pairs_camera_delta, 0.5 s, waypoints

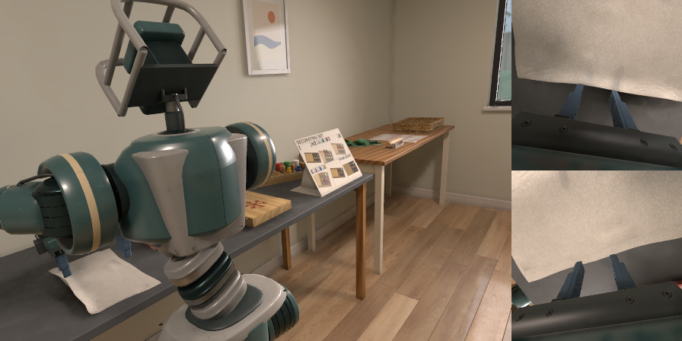R -420 257 1063, 4 98 21, -66 -13 74, 44. L -559 288 970, 13 94 32, 67 15 -72, 44. Base. Camera 1336, -8 -97 -25

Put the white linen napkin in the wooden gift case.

R: position x=-11 y=+2 z=+16 rotation rx=-0.9 ry=-5.7 rz=-0.9 | L: position x=+16 y=+4 z=-3 rotation rx=-1.6 ry=-4.2 rz=-1.6 | base forward=+0 left=+0 turn_left=+0.0
